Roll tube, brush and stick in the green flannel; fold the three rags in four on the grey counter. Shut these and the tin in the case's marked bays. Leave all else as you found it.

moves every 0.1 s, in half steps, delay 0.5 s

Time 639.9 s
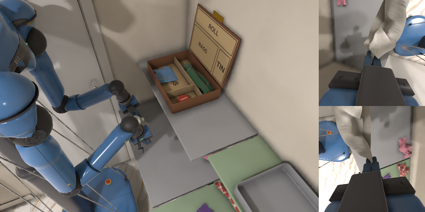C549 R474736393522595523591471531006e403705330 L459736434532595498412529462007e364705434

hold
hold
hold
hold
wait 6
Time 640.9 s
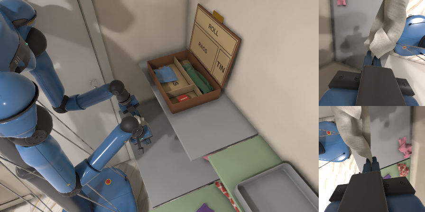C549 R474736393522595523591471531006e403705330 L459736434532595498412529462007e364705434

hold
hold
hold
hold
hold
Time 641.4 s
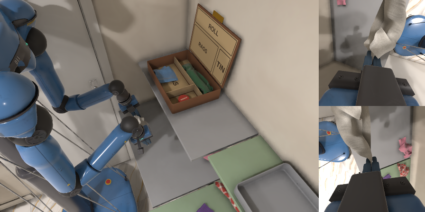C549 R474736393522595523591471531006e403705330 L459736434532595498412529462007e364705434

hold
hold
hold
hold
